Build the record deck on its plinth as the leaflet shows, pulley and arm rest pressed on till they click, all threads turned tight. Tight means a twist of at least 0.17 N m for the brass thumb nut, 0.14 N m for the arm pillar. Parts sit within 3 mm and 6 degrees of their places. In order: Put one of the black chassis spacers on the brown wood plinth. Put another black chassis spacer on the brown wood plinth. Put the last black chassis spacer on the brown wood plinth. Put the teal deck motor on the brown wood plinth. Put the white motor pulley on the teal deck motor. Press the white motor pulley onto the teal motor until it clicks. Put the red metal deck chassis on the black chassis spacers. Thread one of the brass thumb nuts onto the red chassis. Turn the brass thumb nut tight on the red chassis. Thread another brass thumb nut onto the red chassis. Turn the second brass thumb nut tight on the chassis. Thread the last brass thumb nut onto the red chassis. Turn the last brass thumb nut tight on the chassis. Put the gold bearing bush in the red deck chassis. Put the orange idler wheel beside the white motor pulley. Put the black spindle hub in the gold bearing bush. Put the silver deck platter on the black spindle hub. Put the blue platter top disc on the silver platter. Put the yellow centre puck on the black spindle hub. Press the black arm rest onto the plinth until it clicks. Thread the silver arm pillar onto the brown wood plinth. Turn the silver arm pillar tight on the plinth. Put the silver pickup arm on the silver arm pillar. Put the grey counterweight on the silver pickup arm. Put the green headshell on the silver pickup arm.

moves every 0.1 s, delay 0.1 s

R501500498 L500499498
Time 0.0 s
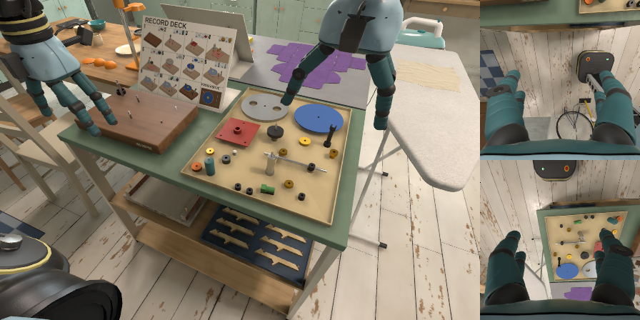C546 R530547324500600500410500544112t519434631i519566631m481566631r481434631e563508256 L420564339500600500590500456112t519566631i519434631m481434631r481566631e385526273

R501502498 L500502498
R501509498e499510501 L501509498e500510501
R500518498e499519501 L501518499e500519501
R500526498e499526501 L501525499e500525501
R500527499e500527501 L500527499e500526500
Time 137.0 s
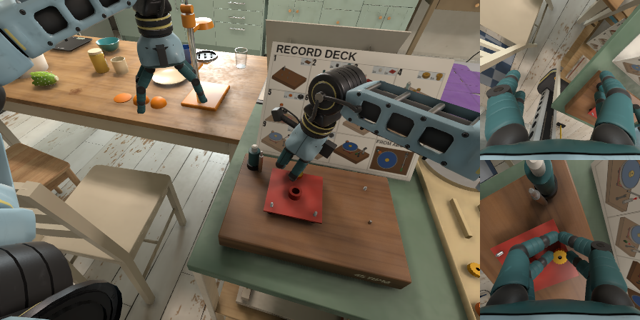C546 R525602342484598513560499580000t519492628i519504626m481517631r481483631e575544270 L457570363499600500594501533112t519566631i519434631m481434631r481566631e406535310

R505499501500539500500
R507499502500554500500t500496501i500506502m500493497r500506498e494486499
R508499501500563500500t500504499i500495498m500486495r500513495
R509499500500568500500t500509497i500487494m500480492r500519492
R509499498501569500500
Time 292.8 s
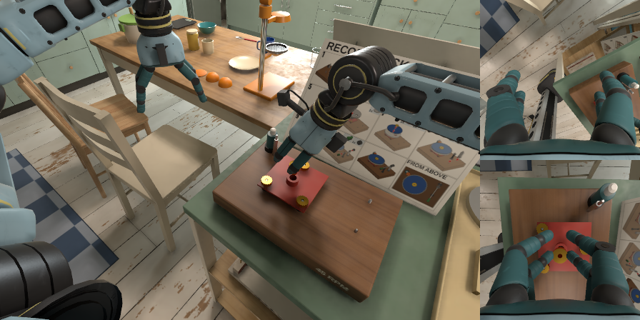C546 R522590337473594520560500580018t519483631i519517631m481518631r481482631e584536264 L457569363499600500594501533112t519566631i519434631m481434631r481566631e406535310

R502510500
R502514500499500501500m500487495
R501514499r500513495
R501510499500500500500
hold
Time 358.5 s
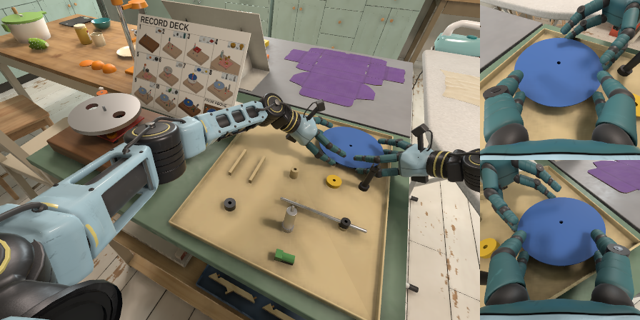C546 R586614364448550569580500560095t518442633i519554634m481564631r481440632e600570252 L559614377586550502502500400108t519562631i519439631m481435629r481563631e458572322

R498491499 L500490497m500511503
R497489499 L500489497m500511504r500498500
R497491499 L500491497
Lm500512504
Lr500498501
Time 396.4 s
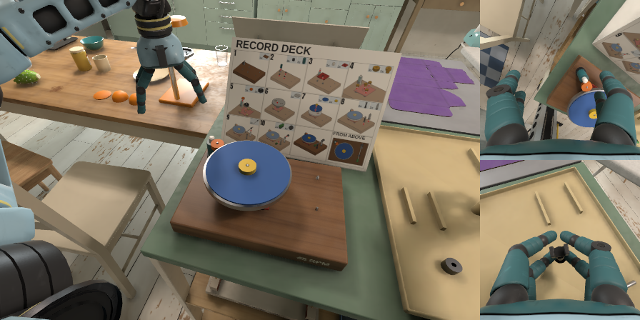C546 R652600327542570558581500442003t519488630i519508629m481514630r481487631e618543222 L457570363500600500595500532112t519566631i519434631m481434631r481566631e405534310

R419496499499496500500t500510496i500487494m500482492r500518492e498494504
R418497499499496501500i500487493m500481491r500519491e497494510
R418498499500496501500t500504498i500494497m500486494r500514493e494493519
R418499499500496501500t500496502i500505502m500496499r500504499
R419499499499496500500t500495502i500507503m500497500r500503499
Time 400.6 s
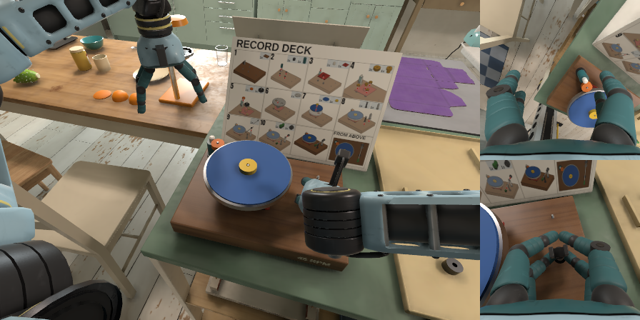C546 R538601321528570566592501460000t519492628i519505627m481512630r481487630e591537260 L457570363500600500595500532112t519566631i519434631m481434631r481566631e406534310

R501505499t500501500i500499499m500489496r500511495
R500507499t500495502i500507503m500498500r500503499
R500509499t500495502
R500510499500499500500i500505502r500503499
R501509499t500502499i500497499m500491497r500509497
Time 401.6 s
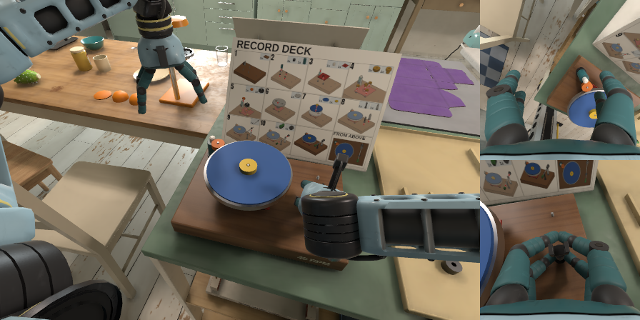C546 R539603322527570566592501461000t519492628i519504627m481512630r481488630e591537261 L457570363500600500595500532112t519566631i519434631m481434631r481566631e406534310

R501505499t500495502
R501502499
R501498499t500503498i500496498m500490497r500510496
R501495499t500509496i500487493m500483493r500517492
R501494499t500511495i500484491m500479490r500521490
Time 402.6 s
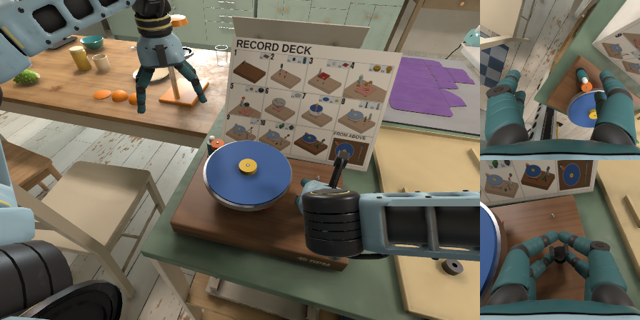C546 R538602321527570566592501461001t519490629i519507628m481513630r481487631e591536260 L457570363500600500595500532112t519566631i519434631m481434631r481566631e406534310

Rt500497501i500504501m500498499r500502499
Rt500494501i500508502m500503500r500497500
Rt500489501i500513501m500509500r500490500
Rt500489501i500513502m500511501r500489501
Ri500509501
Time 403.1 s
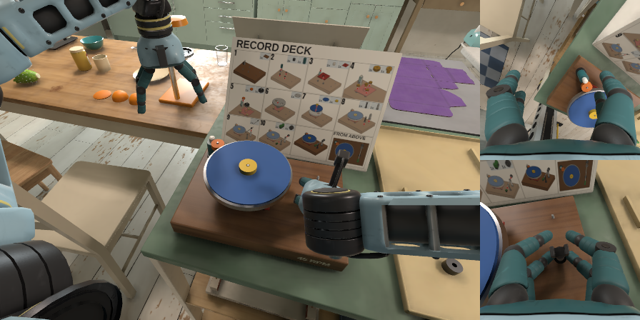C546 R538601321527570566592501461023t519480631i519518630m481519631r481482631e591536260 L457570363500600500595500532112t519566631i519434631m481434631r481566631e406534310

Rt500497500r500495500
Rm500502500
hold
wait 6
R501493498
R501482498
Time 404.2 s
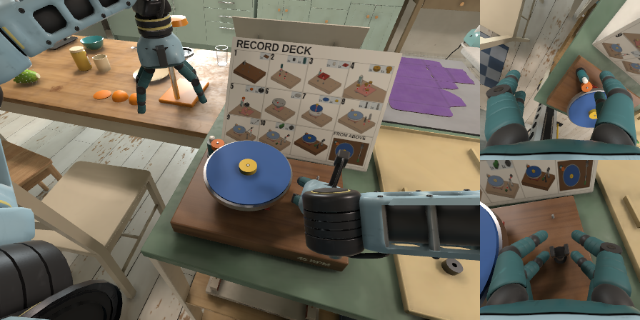C546 R538601321527570566592501461034t519475631i519524631m481525631r481475631e591536260 L457570363500600500595500532112t519566631i519434631m481434631r481566631e406534310

R501472499
R500466499
R500464499
R500465499
R505473497500504500500
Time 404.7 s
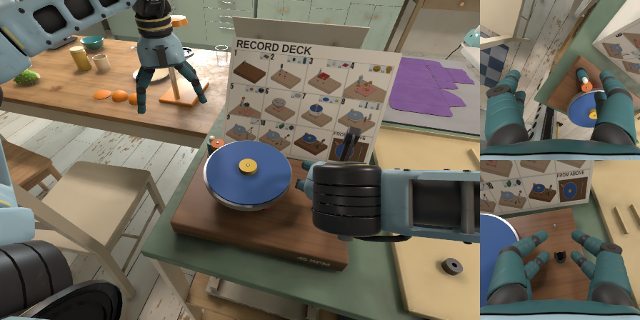C546 R538588321527570566592501461034t519475631i519524631m481525631r481475631e592531257 L457570363500600500595500532112t519566631i519434631m481434631r481566631e406534310

R513484494499510501500
R528495488497522502500
R544502483495536503500
R557505478494549505500e503502498
R563505476493557507500e502495495
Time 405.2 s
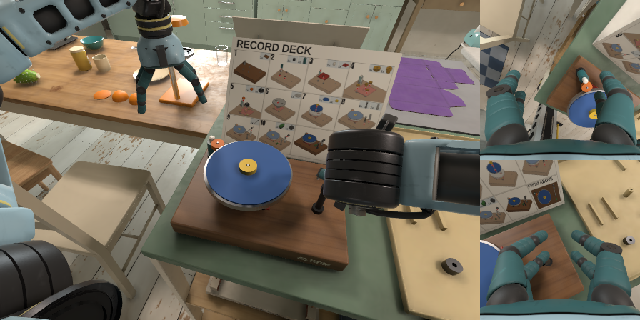C546 R548583318540573556580502440034t519475631i519525631m481525631r481475631e594528255 L457570363500600500595500532112t519566631i519434631m481434631r481566631e406534310

R565503475494561508500e501485491
R565503474496562509500e502482487
R568503474498562509500e510490484
R571505473500561509500e519503481
R575506472502557508500
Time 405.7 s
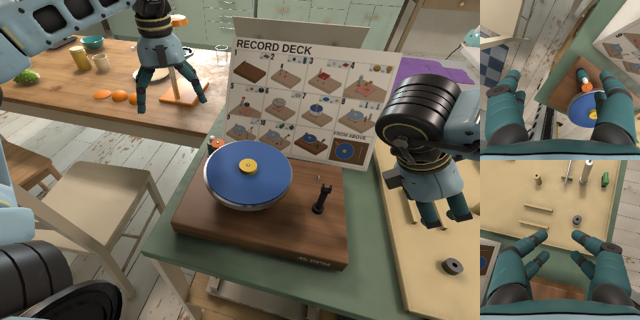C546 R581586305554584496491501400034t519475631i519525631m481525631r481475631e596524250 L457570363500600500595500532112t519566631i519434631m481434631r481566631e406534310

R577507470503552507500
R577505469503545506500
R577502468503539504500
R575501469503531503500
R571501471503524501500
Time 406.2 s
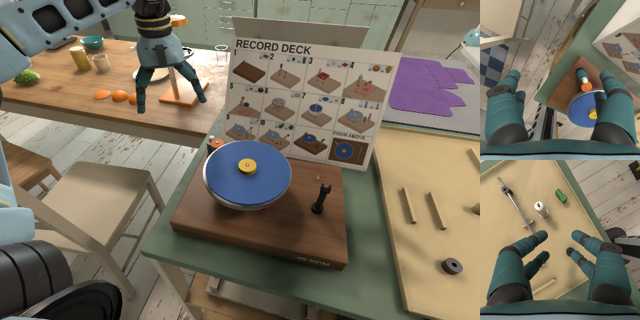C546 R614588292529590467426499433034t519475631i519525631m481525631r481475631e609530236 L457570363500600500595500532112t519566631i519434631m481434631r481566631e405534310

R560504474502516500500
R546507480
R529508487e503503494
R514505493
R505502497
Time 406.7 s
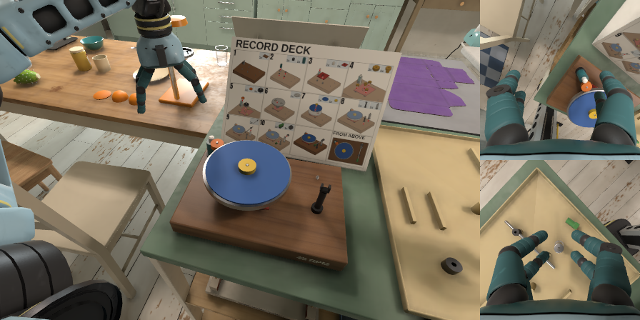C546 R635590284521591464415499448034t519475631i519525631m481525631r481475631e614534228 L457570363500600500595500532112t519566631i519434631m481434631r481566631e405534310

R501500498
hold
hold
R499509499
R499519499
R499527499
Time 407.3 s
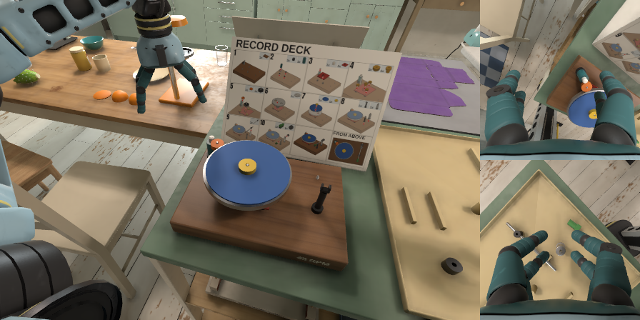C546 R637591284522591464415500447034t519475631i519525631m481525631r481475631e614534227 L457570363500600500595500532112t519566631i519434631m481434631r481566631e405534310

R499530498
R499527498
R500521499
R500512499
hold
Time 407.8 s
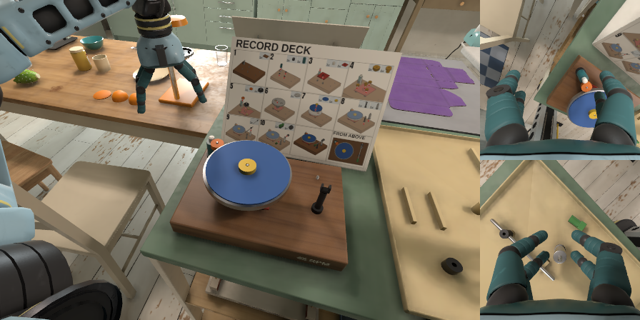C546 R636603283522590464415500447034t519475631i519525631m481525631r481475631e615538228 L457570363500600500595500532112t519566631i519434631m481434631r481566631e405534310

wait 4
R499500499
hold
hold
hold
Rt500505500i500495500m500495500r500505500
R499499499
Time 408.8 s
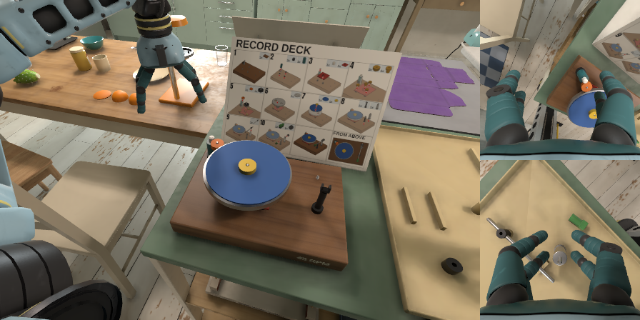C546 R636605284522591464415500447034t519475631i519525631m481525631r481475631e615539229 L457570363500600500595500532112t519566631i519434631m481434631r481566631e405534310

Rt500505500i500495500m500495500r500505500
Rt500504500i500496500m500495500r500505500
Ri500495499m500496499r500504499
Rt500506498i500490497m500491497r500509497
Rt500501499i500497499m500497499r500503499
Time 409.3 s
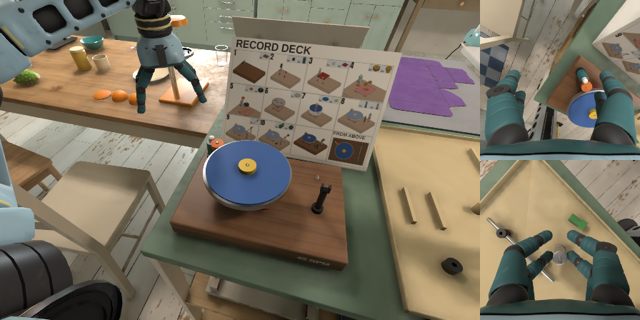C546 R636605284522591464415500447019t519482631i519517631m481518631r481482631e615539229 L457570363500600500595500532112t519566631i519434631m481434631r481566631e405534310

Rt500503499i500495498m500493498r500507498
Rt500505498i500493497m500489496r500511496
Ri500492497m500488496
Rt500497502i500506503m500501501r500500501
Rm500501501
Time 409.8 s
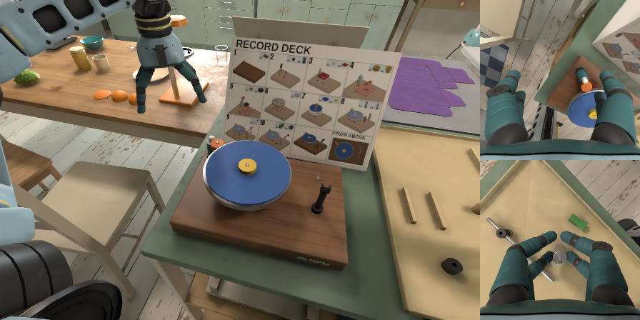C546 R636605284522591464415500447003t519488628i519508627m481517630r481483630e615539229 L457570363500600500595500532112t519566631i519434631m481434631r481566631e405534310

Ri500509503
hold
hold
Rt500503499i500496499m500496499r500504499
Rt500506498i500490497m500490497r500510497
Rt500510496i500484494m500485494r500516494
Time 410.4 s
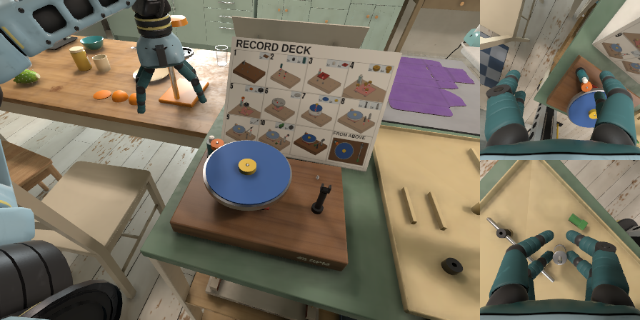C546 R636605284522591464415500447015t519485631i519515631m481517631r481482631e615539229 L457570363500600500595500532112t519566631i519434631m481434631r481566631e405534310

Ri500486494m500484493r500517493
Rt500496502i500506502m500498500r500502500
Ri500510504
R500494499
R500484499i500505502m500497500r500504499
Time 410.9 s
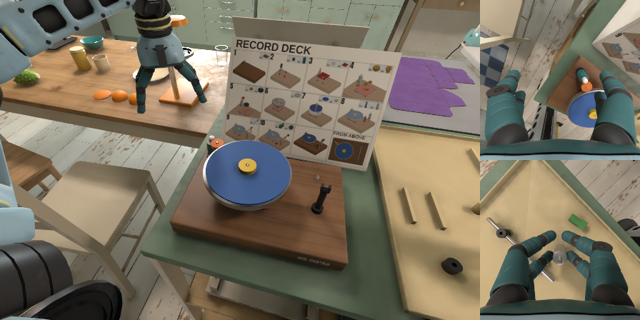C546 R636605284522591464415500447010t519486631i519512630m481517631r481482632e615539229 L457570363500600500595500532112t519566631i519434631m481434631r481566631e405534310

R500474499
R499469499m500496499r500505499
R499474499m500495499r500505499
hold
R500494499m500494498r500506498
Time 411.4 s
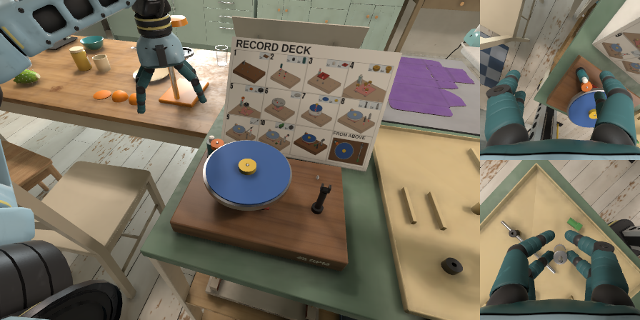C546 R636594284523591464415500447013t519485631i519515631m481517632r481483632e615535227 L457570363500600500595500532112t519566631i519434631m481434631r481566631e405534310

Rm500494498
Rr500507498
Rm500493498
R496499501500497500500m500493497
R489498504500492500500r500508497
R478497511500480500500m500492497
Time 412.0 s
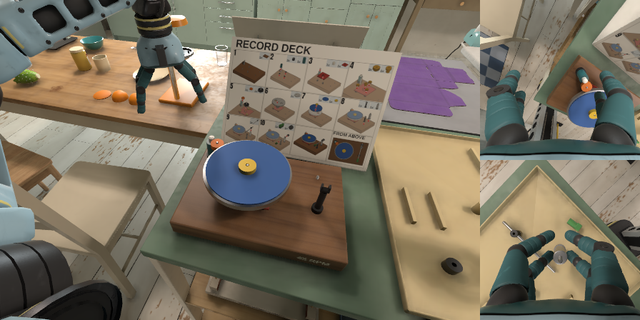C546 R636593284523591464416500446014t519485631i519515631m481517632r481483632e614535227 L457570363500600500595500532112t519566631i519434631m481434631r481566631e405534310

R466497518500464500500e497492502
R457498524500450500500r500508497e496489502
R452498526500442501500m500491497r500509497
R451498526500439501500
R453497525500438501500
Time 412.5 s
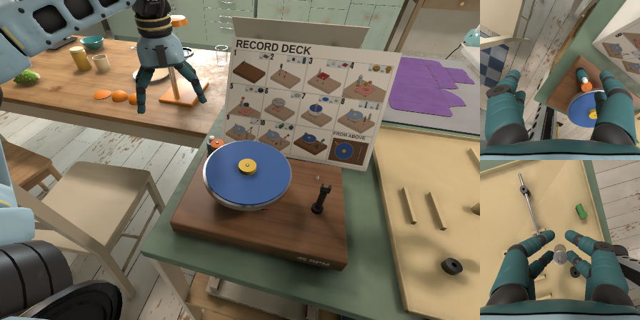C546 R621593293539590482459500409014t519485631i519515631m481517632r481483632e613532227 L457570363500600500595500532112t519566631i519434631m481434631r481566631e405534310

R456496524501438501500m500490497
R460496522501438501500r500510496e503500489
R463496521501437501500m500490496e504502487
R465497520500437501500m500489496e505505487
R467497520500437501500r500511496e506508488
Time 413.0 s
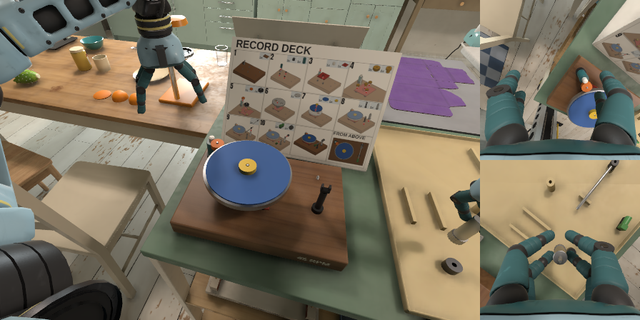C546 R603592304538590518544499410014t519485631i519515631m481517632r481483631e614531224 L457570363500600500595500532112t519566631i519434631m481434631r481566631e405534310

R468498520501437501500e505510492
R467499520501437501500m500489496e504510498
R466499522501437501500m500488496
R462498526501438501500r500512496
R456497531501438502500
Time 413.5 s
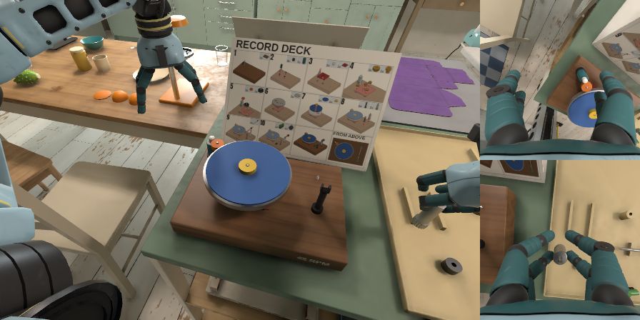C546 R587591314506591541599499488014t519485631i519515631m481517631r481483631e616534223 L457570363500600500595500532112t519566631i519434631m481434631r481566631e405534310

R448495536501440502500
R440492540501444502500m500487496r500513496
R436491541501453501500m500487495r500513495e463507564
R437492539501464501500e456505561
R445495533501477501500r500514495e458504548
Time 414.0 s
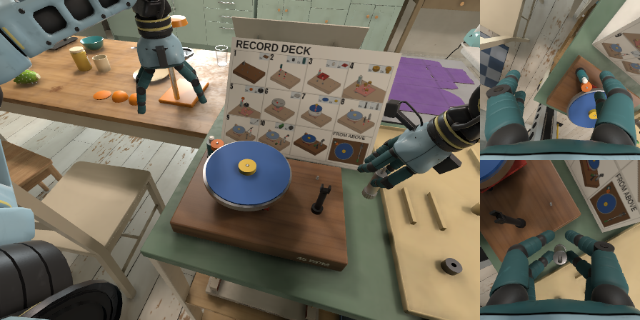C546 R560589330468591526564500577014t519485631i519515631m481516632r481483632e606538245 L457570363500600500595500532112t519566631i519434631m481434631r481566631e405534310

R458501525501489501500
R474503515m500486495
R488503506
R497501501r500515495
hold
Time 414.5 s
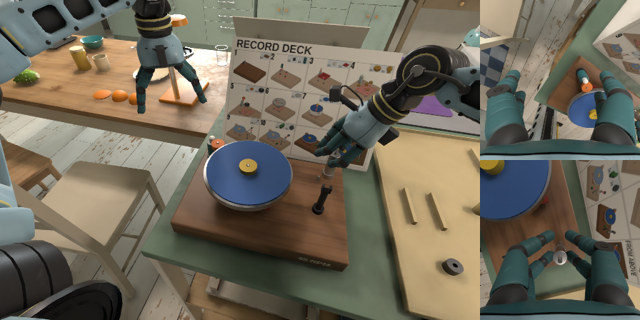C546 R543589341463591519546500589014t519485631i519515631m481516631r481483631e593540259 L457570363500600500595500532112t519566631i519434631m481434631r481566631e406534309

Rr500515494
Rm500485494
Rr500516494
hold
R502499498
Rm500484494r500516493
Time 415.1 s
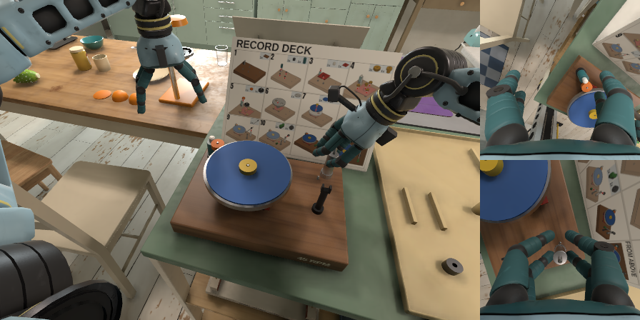C546 R542589341463591520547500588014t519485631i519515631m481516631r481484632e593540259 L457570363500600500595500532112t519566631i519434631m481434631r481566631e405534310

hold
hold
R494501501m500484493r500517493
R489503503501500500500
R489506503m500483493
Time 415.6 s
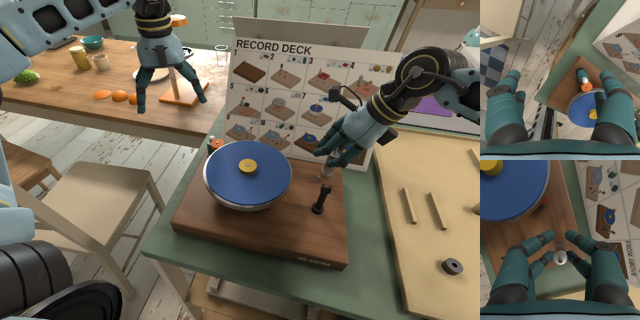C546 R542589341463591520547500588014t519485631i519515631m481516631r481484631e593540259 L457570363500600500595500532112t519566631i519434631m481434631r481566631e405534310

R494507501
R499508500
R501507499
R501505498m500482493r500518493
R500502498
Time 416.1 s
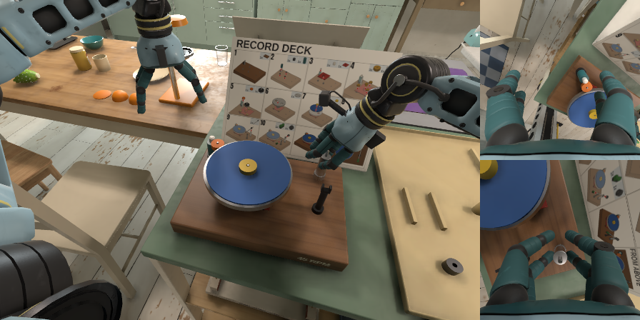C546 R539592342463591520547500588014t519485631i519515631m481516631r481484631e591541261 L457570363500600500595500532112t519566631i519434631m481434631r481566631e406534310

Rr500518492
hold
Rm500482492
R500499499499502499500m500481492
R500500501494514492500r500519492
R499501504489528486500
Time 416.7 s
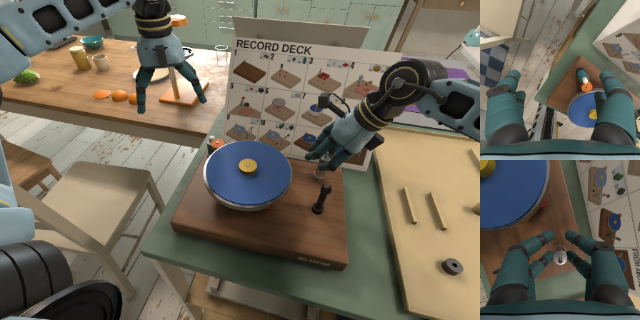C546 R539593342463591520547500588014t519485631i519515631m481516631r481484631e591542261 L457570363500600500595500532112t519566631i519434631m481434631r481566631e405534310

R501500505489545488500
R504498504494556494500m500481492
R507498503499563498500e486476499
R508498501501565499500m500480492
R508497499501566499500r500520491
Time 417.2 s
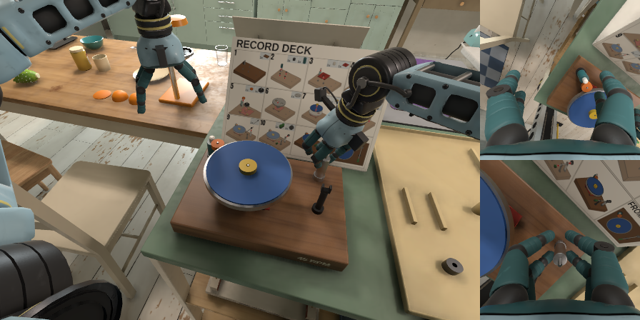C546 R541594345490597523592501538014t519485631i519515631m481516631r481484631e582533264 L457570363500600500595500532112t519566631i519434631m481434631r481566631e405534310

R508497498500566500500
R508498497500566500500m500480491
R507498495500565500500r500520491
R506498493500565499500m500479491
R505497493500565499500
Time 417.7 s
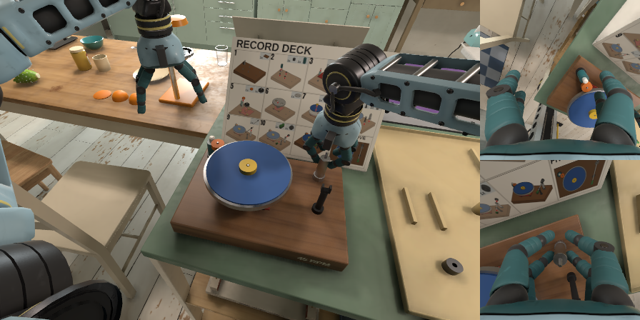C546 R545594344515597520580500440014t519485631i519515631m481516632r481484631e572527266 L457570363500600500595500532112t519566631i519434631m481434631r481566631e406534310

R504497492500566500500r500521491
R502497491501566500500m500478490e475519512
R500498491500566500500e476526512
R499498491500564500500e477529512
R498499491500556500500m500477489e479524509
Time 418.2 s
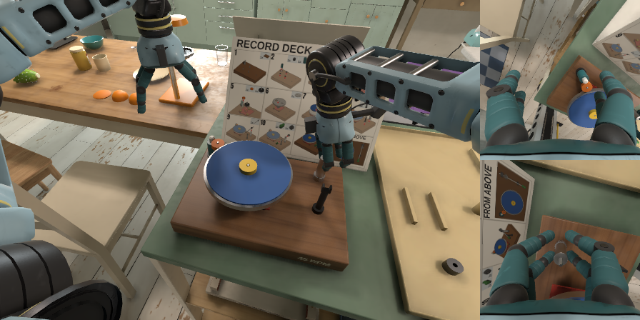C546 R547594341526597498489500401014t519485631i519515631m481517632r481485631e561532271 L457570363500600500595500532112t519566631i519434631m481434631r481566631e406534310

R498499492500545500500m500476489
R498499495500528500500
Rm500476488r500520490
hold
Rm500475488
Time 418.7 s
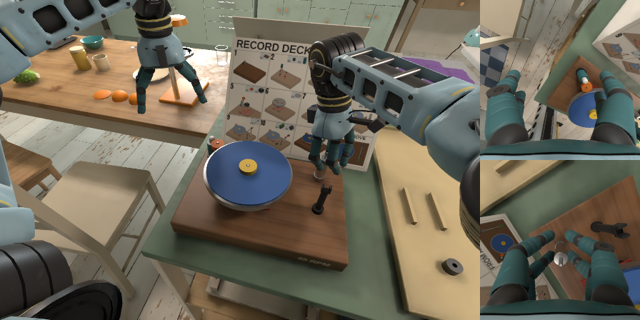C546 R546594338520596483434500425014t519485631i519515631m481517632r481485631e554539273 L457570363500600500595500532112t519566631i519434631m481434631r481566631e406534310

R500498498500500501500m500475488
hold
Rm500475487
Rt500494500i500506500m500480489r500514492
Rt500490500i500510500m500485490r500509493
Rm500486490r500507493
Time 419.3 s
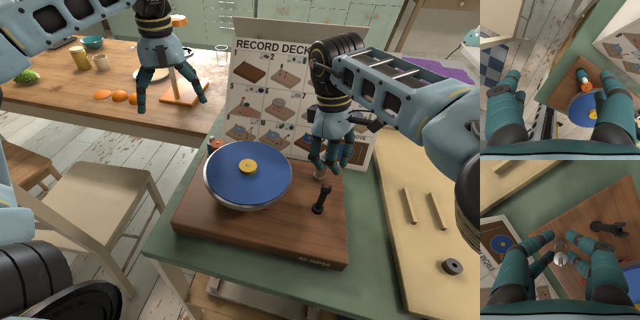C546 R546594338520596482433500426016t519484631i519516631m481517631r481484631e554540273 L457570363500600500595500532112t519566631i519434631m481434631r481566631e406534310

Rm500488491r500506494
Rm500489493r500505496
R501498498m500491495r500504498
Rm500492497r500502499
Rm500494498r500501500
R502499498500497501500m500495499r500500501
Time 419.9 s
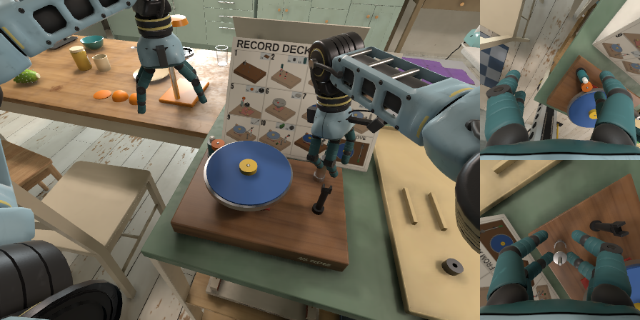C546 R546594338520596482433500426034t519475631i519525631m481517628r481483628e554540273 L457570363500600500595500532112t519566631i519434631m481434631r481566631e406534310

R503499499500485501500m500496499r500499501
R504499501501470501500m500498500r500497502
R504499503501453501500m500499500r500496502
R504499504501440501500m500500501r500494502
R503500506500433501500m500501501
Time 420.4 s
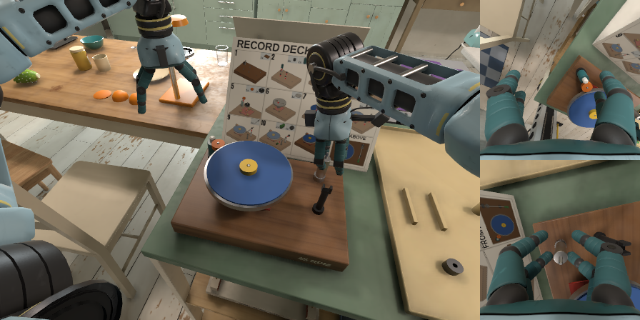C546 R547594340524597492468500405034t519475631i519525631m481519629r481479630e558536272 L457570363500600500595500532112t519566631i519434631m481434631r481566631e406534310

R501500506500431502500m500501501
R498499506499431502500m500502501
R496500505499431502500m500503501
R495505505500431501500m500504501
R493512504500431501500m500504501
